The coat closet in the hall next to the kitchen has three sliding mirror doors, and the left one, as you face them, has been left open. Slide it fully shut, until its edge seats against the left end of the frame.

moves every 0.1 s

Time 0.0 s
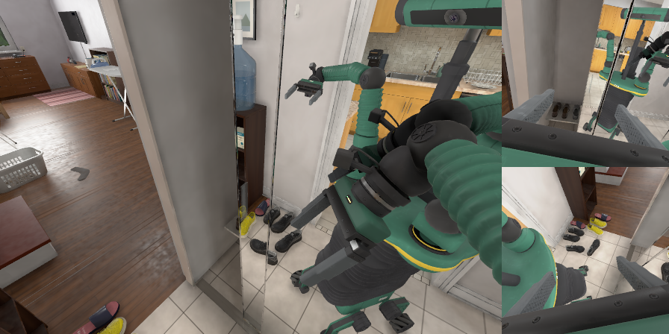C534 R524591314442581499502502600110e552549238 L399577296561524576577505437110e435551234

R501499499 L501498499
B500503495
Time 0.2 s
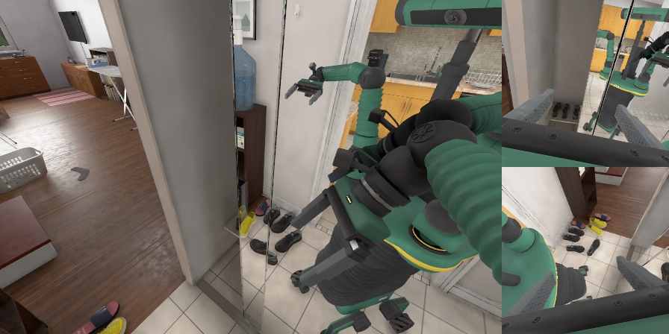C534 R524591314442581499502502600110e552549239 L399577296561524576577505437110e435551234

B500511484
B500522468
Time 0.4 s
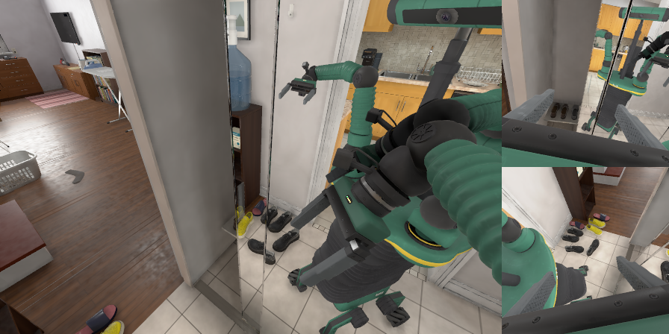C534 R523591314441581499502502600110e551549239 L399576296560525576577505437110e434551233

B501532453
B501540442
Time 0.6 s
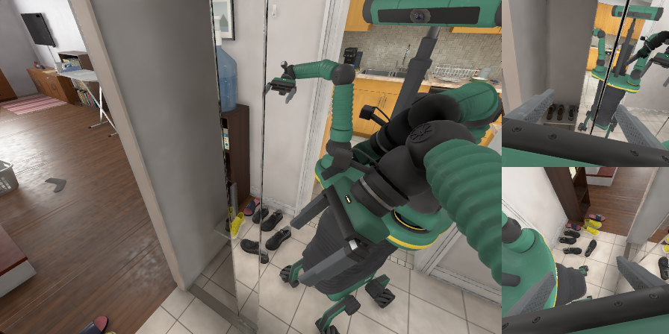C534 R523591314441581499502502600110e551549240 L398576296560525576577505437110e434551233

B502545435
B502547431
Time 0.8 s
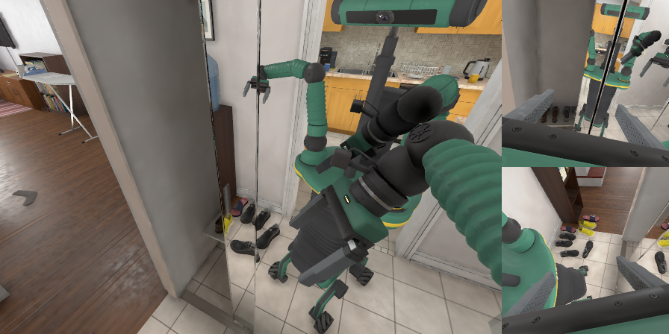C534 R523591314442581499502502600110e553549240 L398577296561524576577505437110e436551232

B502545432
B502541437
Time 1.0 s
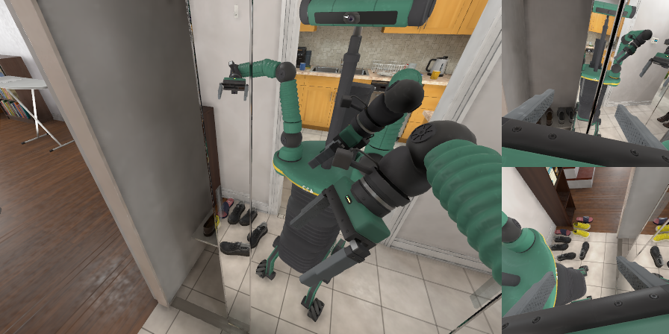C534 R524591314442581499502502600110e555549240 L400577296561524576577505437110e438551232

B501536446
B501528458
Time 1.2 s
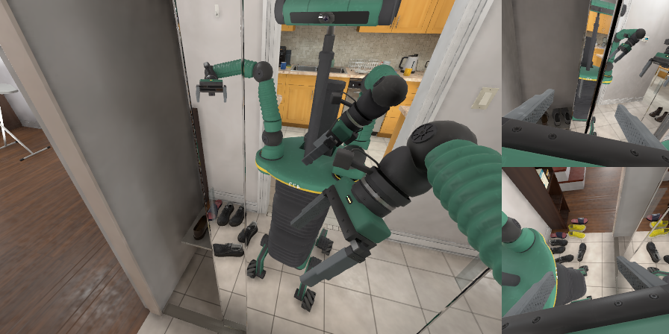C534 R524591314442581499502502600110e554549239 L400577296561524576577505437110e438551233

B500518472
hold
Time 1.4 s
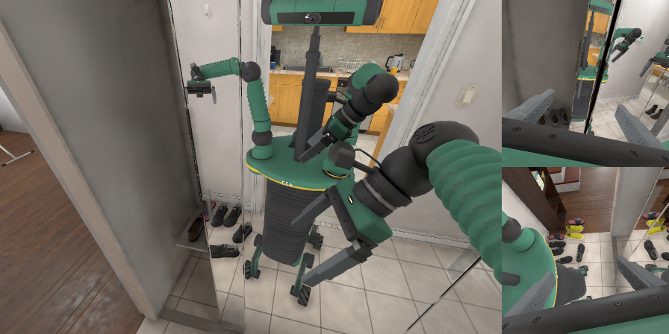C534 R525591314442582499502502600110e555549239 L401577296561524576577504437110e438550234

hold
L506497498
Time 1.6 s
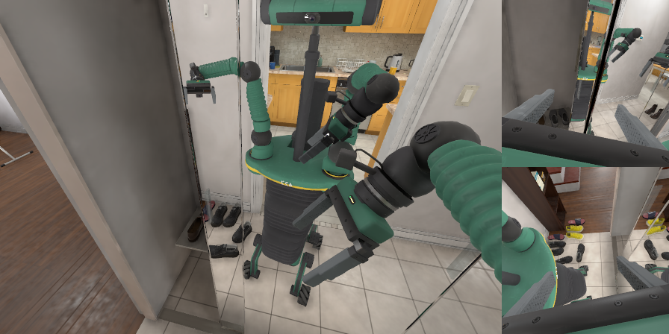C534 R525591314442581499502502600110e553549239 L401577296561524576577505437110e437550234

hold
hold
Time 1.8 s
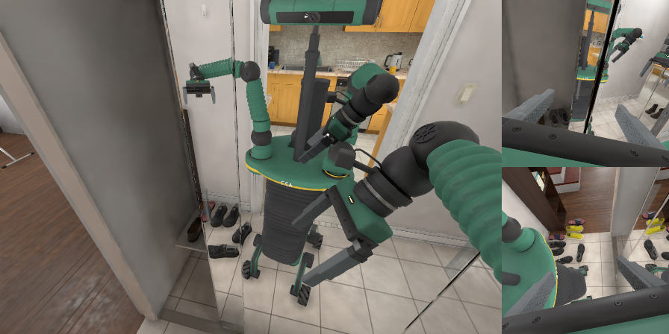C534 R524591314442581499502503600110e551549239 L400576296560525576577505437110e435550234

hold
hold
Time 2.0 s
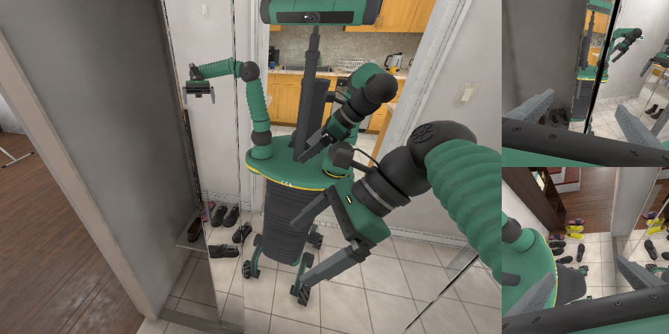C534 R524591314442581499502503600110e552549239 L399577296561524576577505437110e435551234

hold
hold
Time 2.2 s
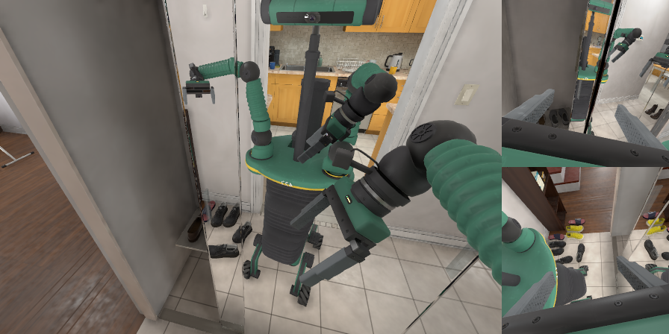C534 R524591314442581499502502600110e552549239 L399577296561524576577505437110e435551234

hold
L505501502
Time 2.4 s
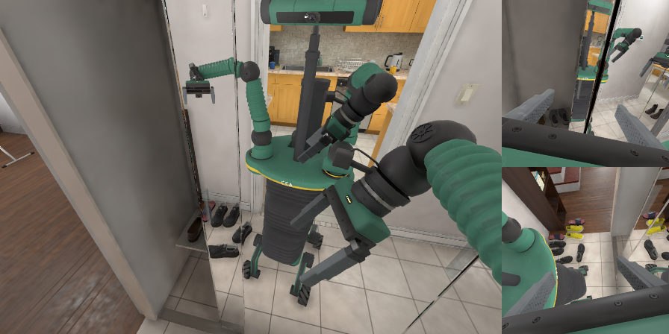C534 R524591314442581499502502600110e552549239 L399577296561524576577505437110e435551234

L508505507499499501491
L515512515497498502500
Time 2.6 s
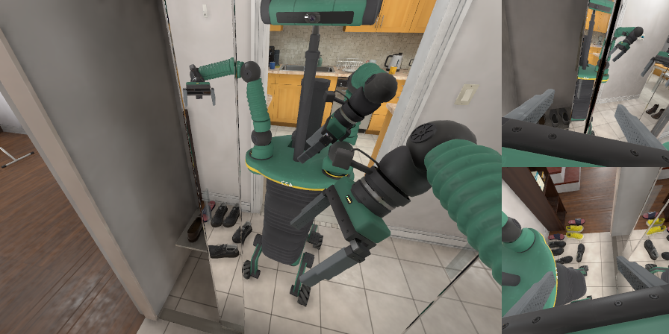C534 R524591314442581499502502600110e552549239 L401579298560525576578505437102e437550235

L521518523495497502483
L527523529494496503500
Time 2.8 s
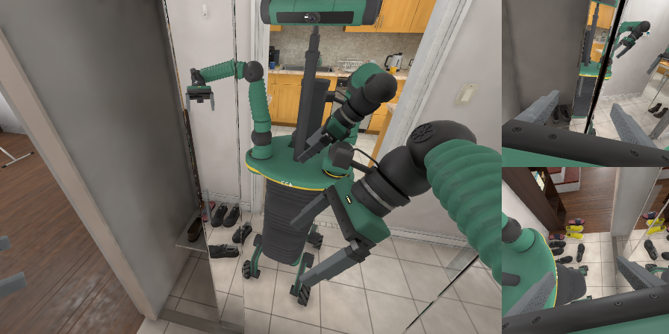C534 R524591314442581499502502600110e552549239 L406583304558529576579503439092e441549236

L530526533494495503491
L531528534493495503500
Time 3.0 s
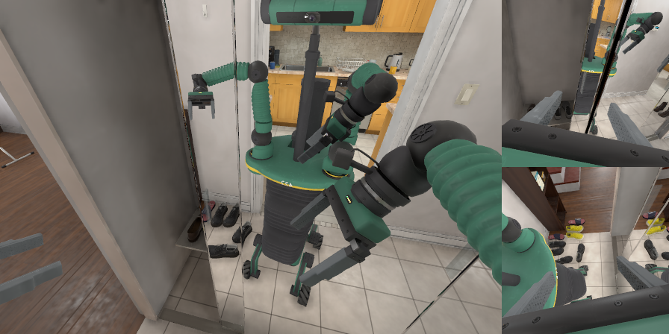C534 R524591314442581499502502600110e552549238 L412589312554533577581502442083e447549238

L531528534493495504491
L531528534493495504500
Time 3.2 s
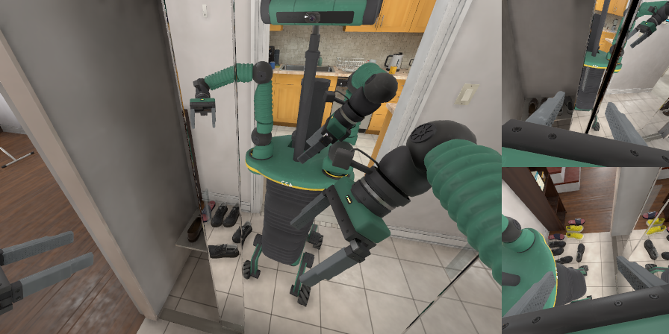C534 R524591314442581499502502600110e552549238 L418596319551539577583501444074e453549240

L531528534493495504492
L531528534493495503500e524503507
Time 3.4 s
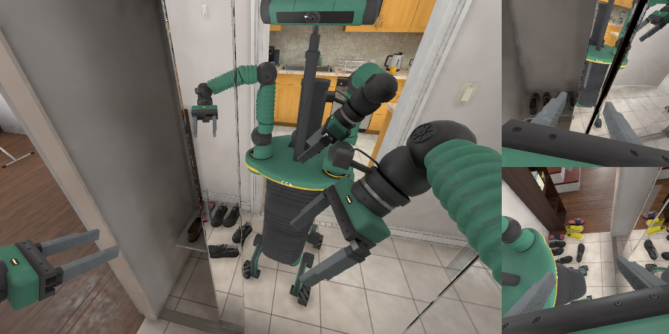C534 R524591314442581499502502600110e552549238 L425602326548544576585500447066e458549241

L528526531494495503500e520503505
L517515519e509501498
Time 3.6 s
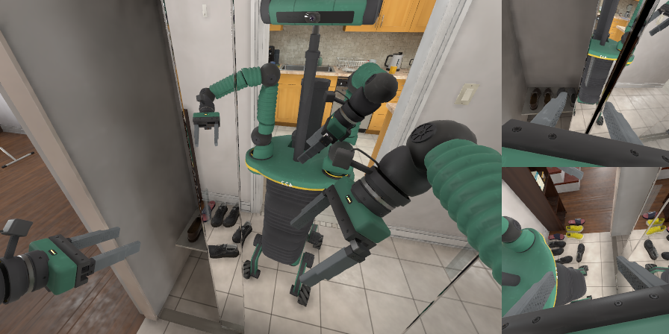C534 R524591314442581499502502600110e552549238 L430608333545548576586500449066e462549242

L507504507e499499491
Le494498489
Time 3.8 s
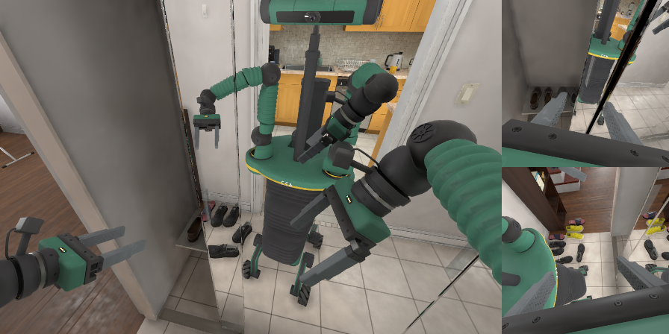C534 R524591314442581499502503600110e551549238 L431608334544548576586500450066e462549241

L499498498e493498490
Le493499491
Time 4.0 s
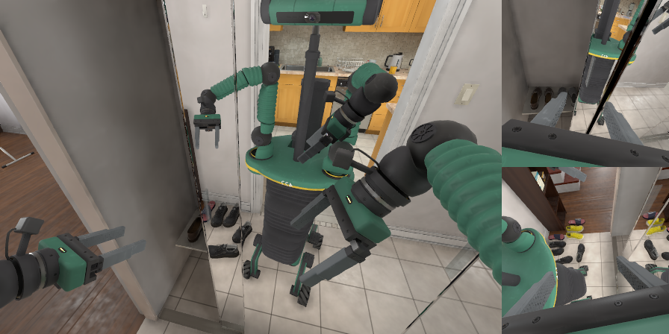C534 R524591314442581499502502600110e552549238 L431608334544548576587500450066e461549239

Le493499491
hold
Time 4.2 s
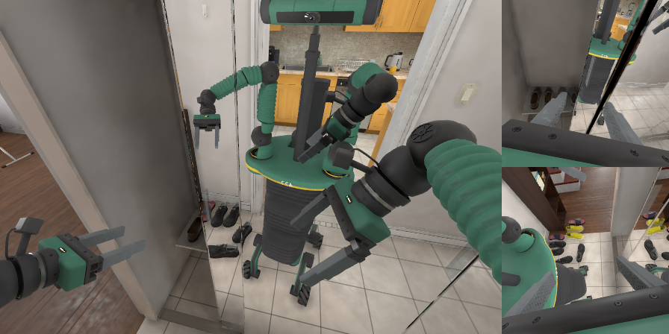C534 R524591314442581499502503600110e552549238 L431608334544548576587500450066e459549237

Le495499493
L503501502499499501491
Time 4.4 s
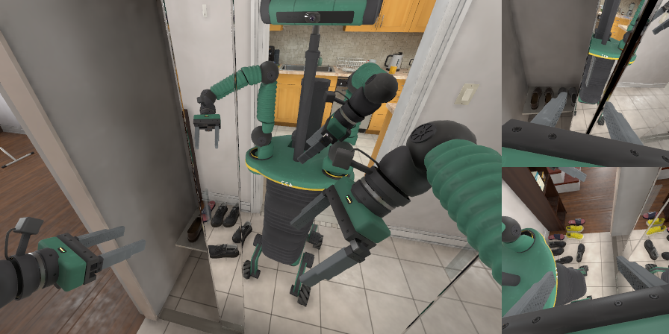C534 R524591314442581499502503600110e552549238 L431608334544548576587500450065e458549236

L514512515497498502500e496500496
L525522527495496503490
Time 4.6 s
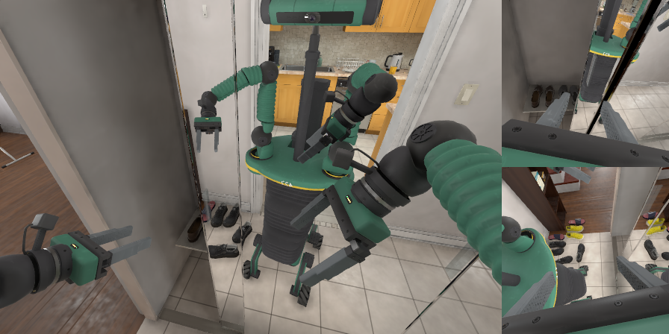C534 R524591314442581499502502600110e552549239 L434612338542551575587500451051e458549235

L531528533493496503500
L531528534493495503491
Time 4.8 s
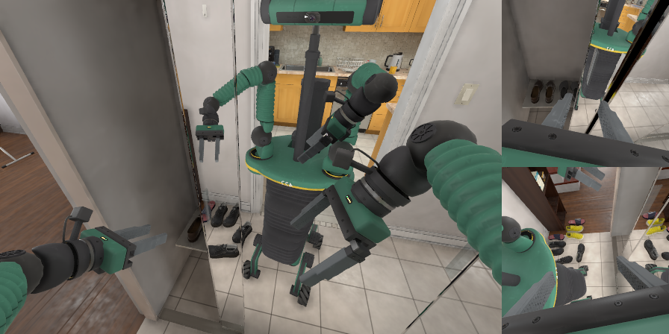C534 R524591314442581499502502600110e552549238 L441618345539556573589499454042e456549236

L531528534494495503500
L531528534494495503491
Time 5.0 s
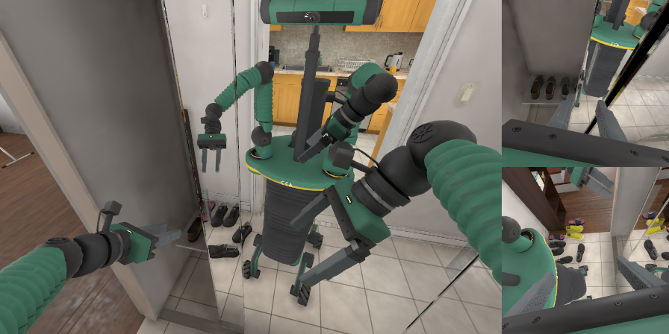C534 R524591314442581499502502600110e552549238 L447624353535560572590499457033e453549239

L530528534494495504500
L530527533494495504494
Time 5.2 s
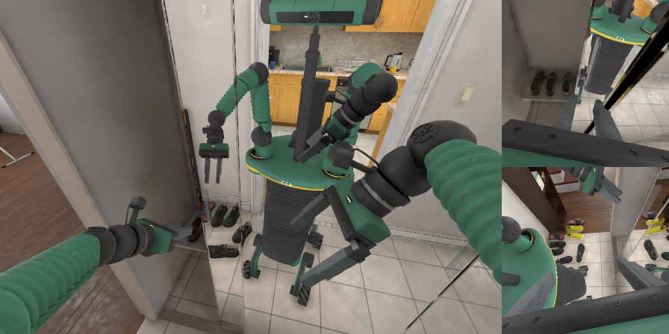C534 R524591314442581499502502600110e552549238 L453631360531564570592500460025e450549244

L527524529495495503500
L523519525496496502500
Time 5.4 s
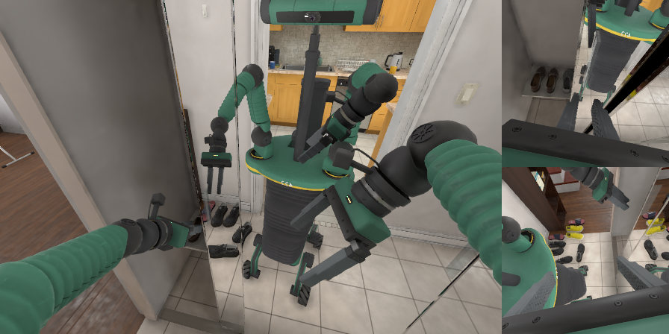C534 R524591314442581499502502600110e552549238 L458636366528568568593500463024e446550250

L516512517497497502500
L510506510
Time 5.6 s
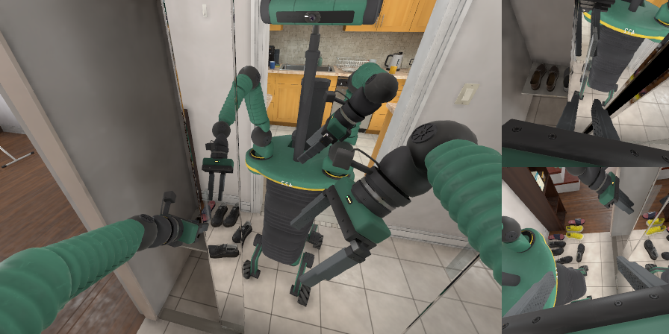C534 R524591314442581499502502600110e552549238 L461639369526569567593500464024e444551255

L505501504
L502499500500499500497
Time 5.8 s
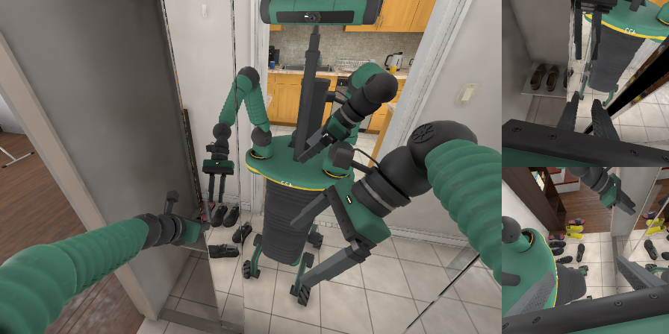C534 R524591314442581499502502600110e552549238 L462639370525569567594500465023e444552257

L500498499
hold
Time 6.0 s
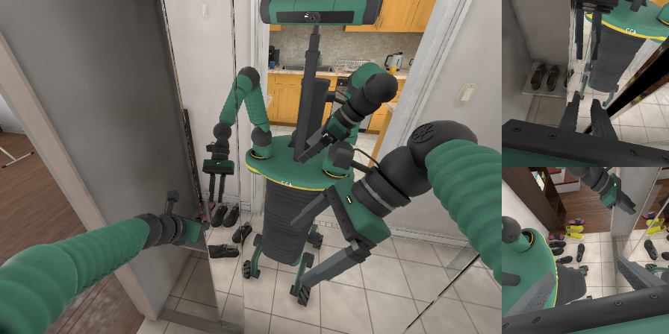C534 R524591314442581499502502600110e552549238 L462639370525570567594500465021e444552257

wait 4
L500498498
L500497498
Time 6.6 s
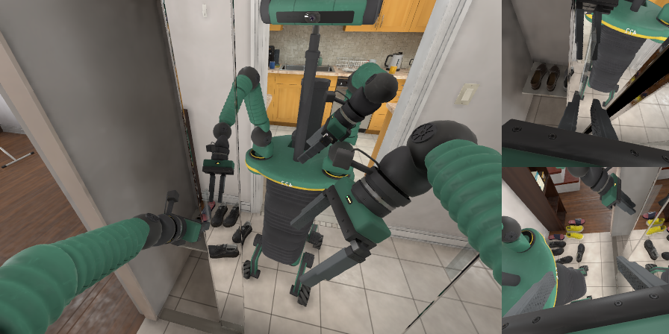C534 R524591314442581499502503600110e552549238 L462639370525570567594500465021e444552257

L500497498
hold
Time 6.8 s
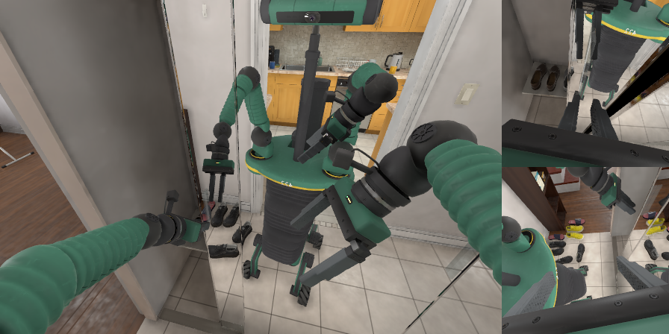C534 R524591314442581499502503600110e552549238 L462638370525570567594500465021e445552256

hold
hold
L500499503
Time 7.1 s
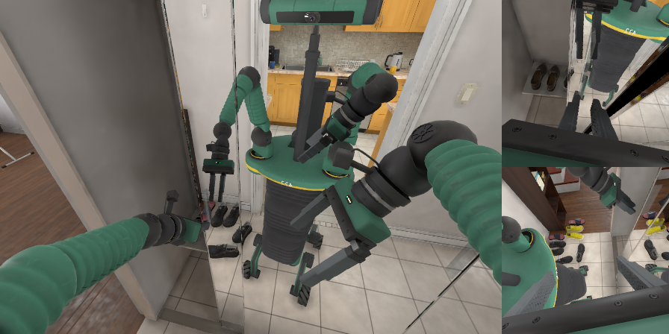C534 R524591314442581499502503600110e552549238 L462639370525570567594500465021e445552256

L499499507
L500499513
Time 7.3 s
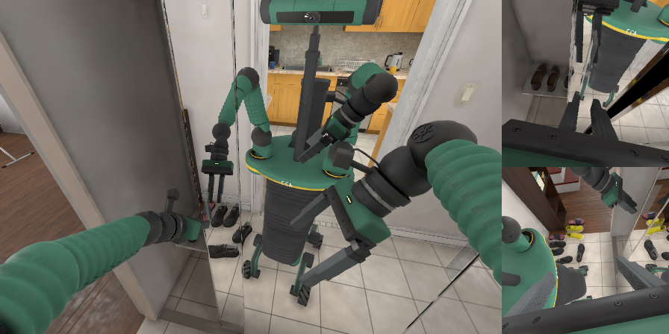C534 R524591314442581499502502600110e552549238 L462639372525570567594500465021e444552258

L501498518
L503498518
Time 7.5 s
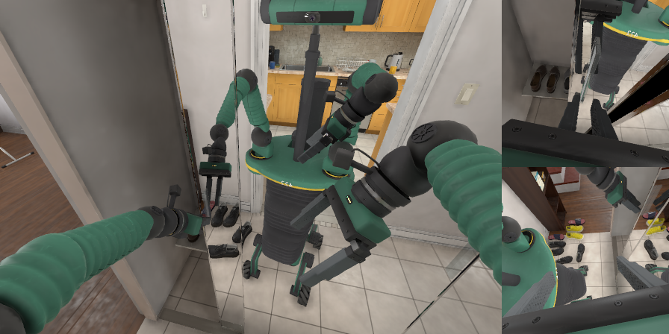C534 R524591314442581499502502600110e552549238 L462639377525570567594500465021e444553261

L503498514
L503498510
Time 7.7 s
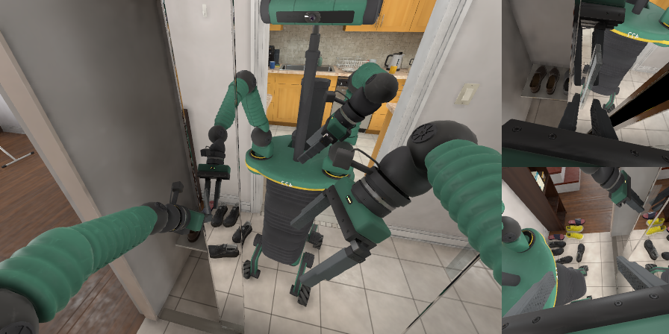C534 R524591314442581499502502600110e552549238 L463639379525570567594500465021e444554263

L501498507
L501498503
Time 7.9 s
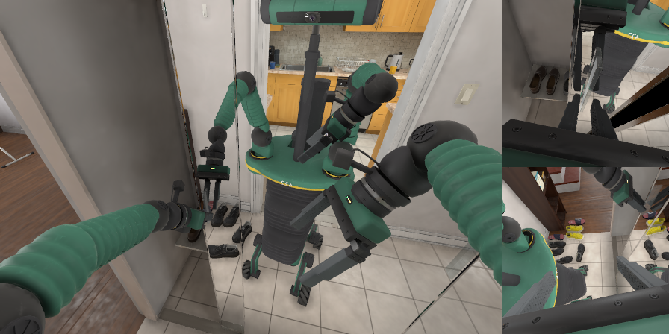C534 R524591314442581499502502600110e552549238 L463639381525570567594500465021e444555265

hold
hold
L501498502501501500479
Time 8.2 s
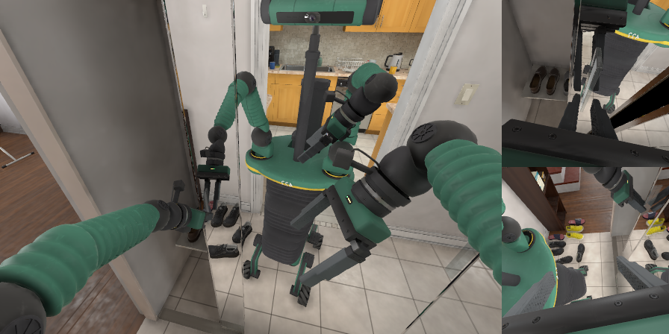C534 R524591314442581499502502600110e552549238 L463639381525570567594500465021e444555265

hold
hold
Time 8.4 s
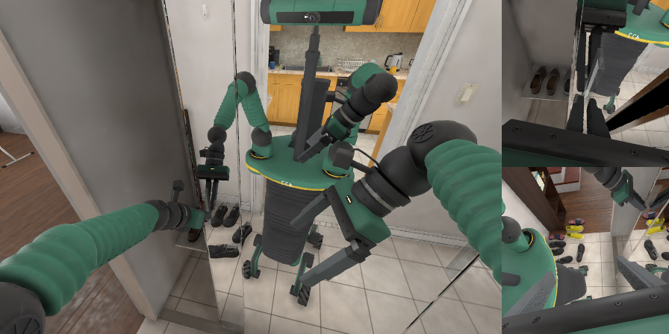C534 R524591314442581499502502600110e552549238 L463639381525570567594500465007e444555266

hold
L501498501
L498498502
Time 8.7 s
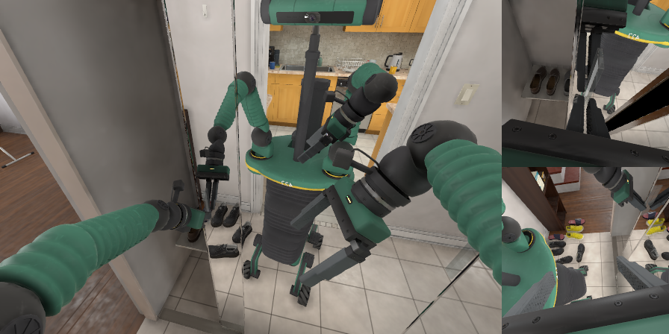C534 R524591314442581499502502600110e552549238 L463639381525570567594500465007e444555266

L495498503
L492498503
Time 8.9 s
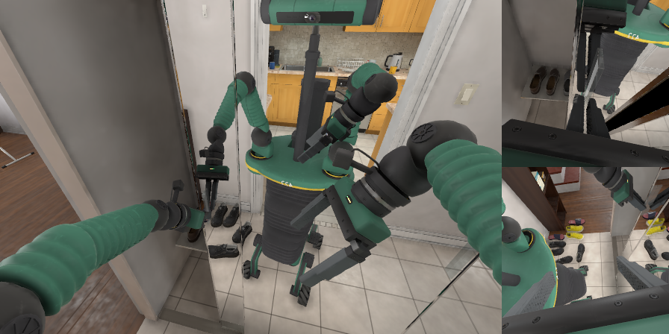C534 R524591314442581499502502600110e551549239 L462639381525570567594500465007e443555266

L489498504
L487498505
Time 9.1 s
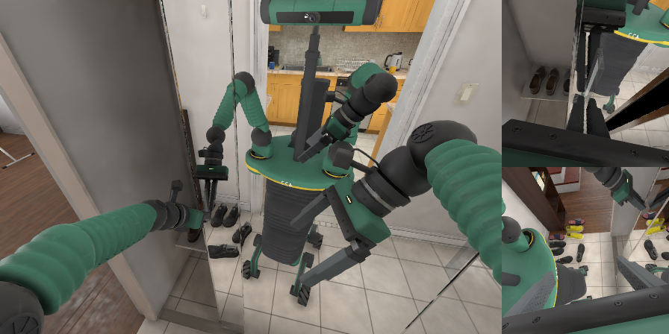C534 R523591314442581499502502600110e550549239 L461639381525570567594500465007e442555266

L486498505
hold
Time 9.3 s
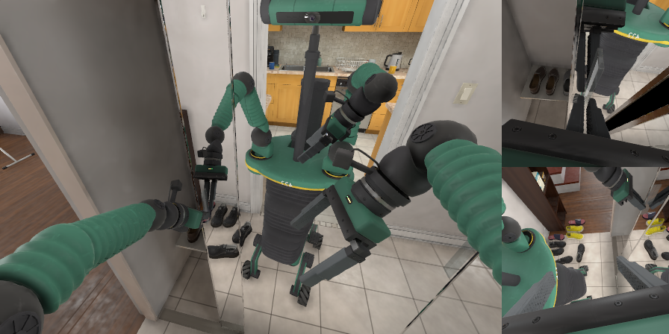C534 R523591314441581499502502600110e550549239 L461639381526570567593500464007e441555267

L485498505
L485498505501499500500
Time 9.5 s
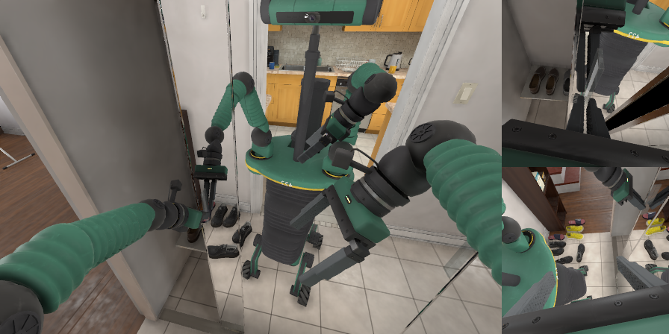C534 R523591314441581499502502600110e550549239 L460639381526570567593500464007e440555267

hold
hold
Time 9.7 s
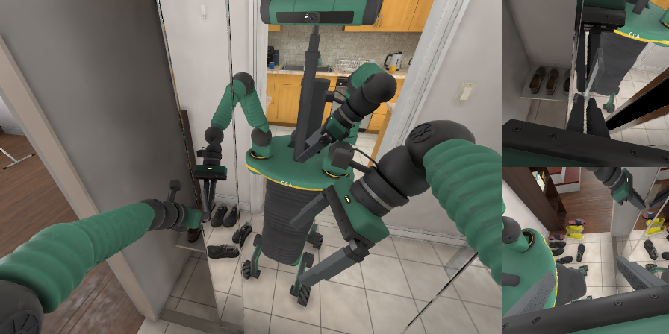C534 R523591314442581499502502600110e550549239 L460639381526570567593500464007e440556267

hold
hold
L485497504501498500500
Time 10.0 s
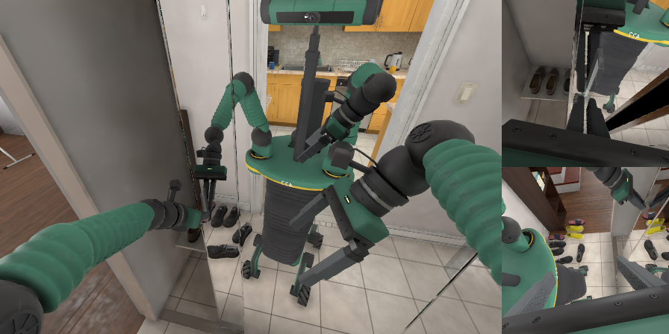C534 R523591314442581499502502600110e550549239 L460639381526570567593500464007e440556267

L484496503502497500500
L482496503
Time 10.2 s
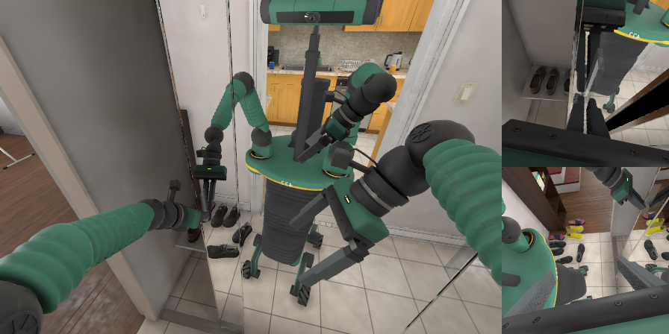C534 R523591314442581499502502600110e549549238 L460639381526570567593500464007e440555266

L480496504
L479496504
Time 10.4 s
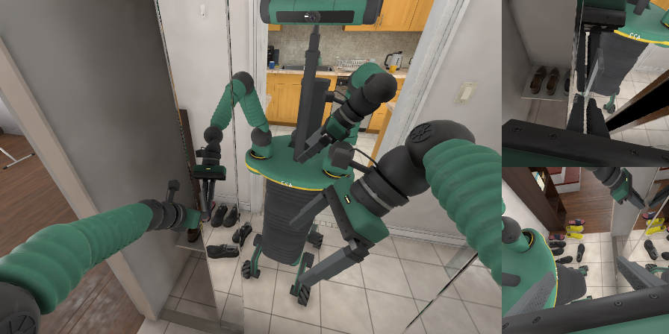C534 R523591314441581499502502600110e549549238 L459639381526570567593500464007e439555266

L477496505502497499500
L475496505
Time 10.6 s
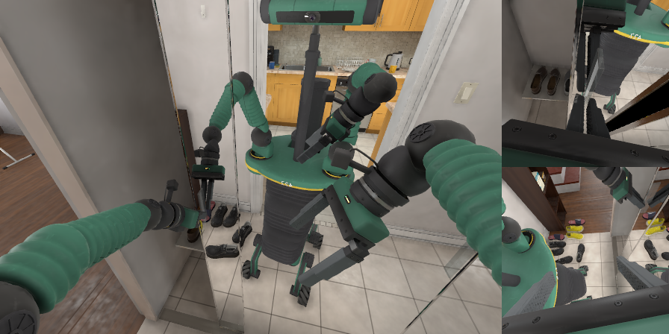C534 R522591314442581499502502600110e549549238 L457639381526570567593500465007e439556266

L473496506502496500500
L471496506502496500500
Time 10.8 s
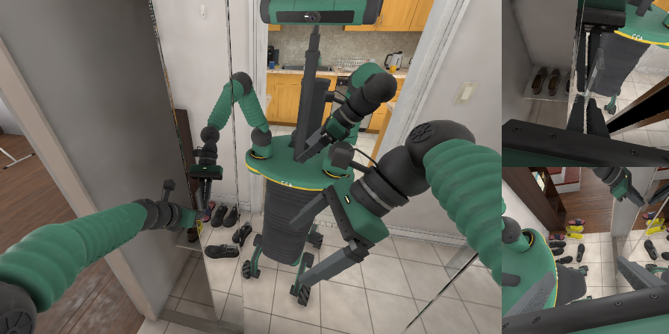C534 R522591314442581499502502600110e549549238 L455639382525569567594500465007e438556266

L470496506502496499500
L468496507502496499500
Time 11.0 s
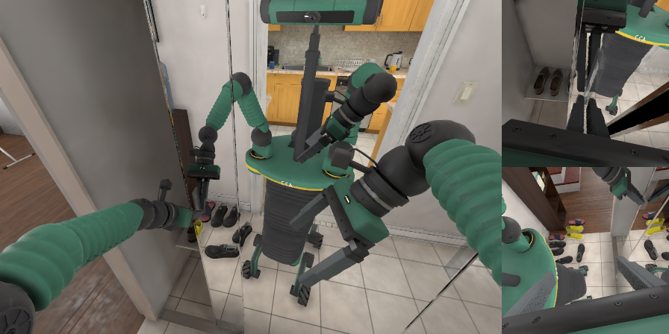C534 R522591314442581499502502600110e549549238 L452639383525569568594500466007e437556267

L466496508503496500500
L463496508503495500500
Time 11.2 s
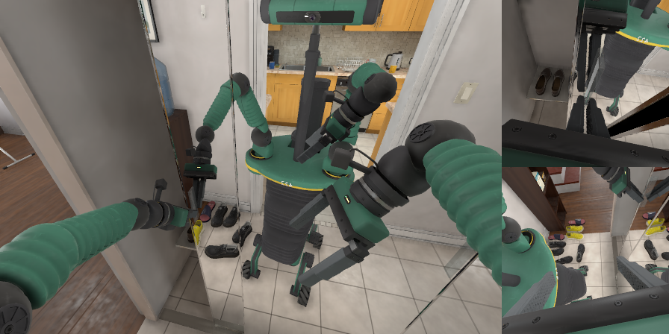C534 R522591314442581499502502600110e549549238 L449639384525569568594500466007e435557267

L461496509
L460496509502495499500
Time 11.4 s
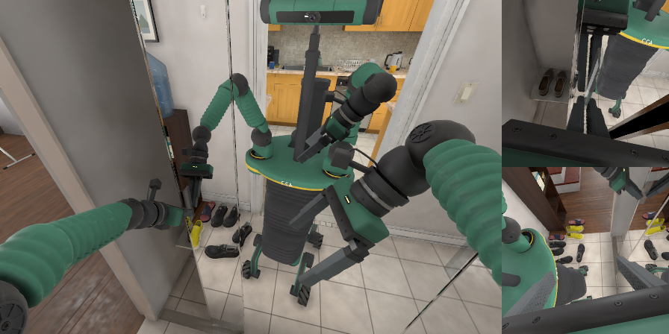C534 R522591314441581499502502600110e549549238 L444639385524568569595500468007e434557268

L459497509503495499500e485505502
L459497509503495500500e485505502
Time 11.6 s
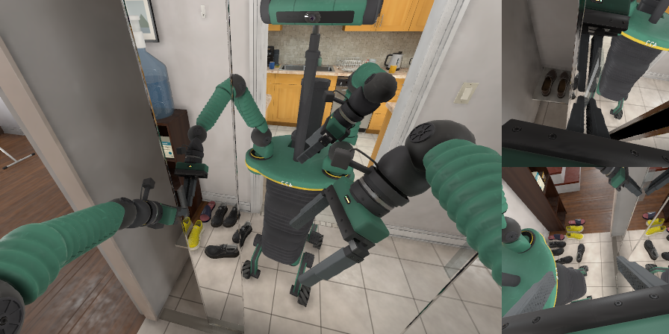C534 R523591314442581499502502600110e549549238 L439639386523567570595499469007e431558268

L457497510503495500500
L456497510502495499500
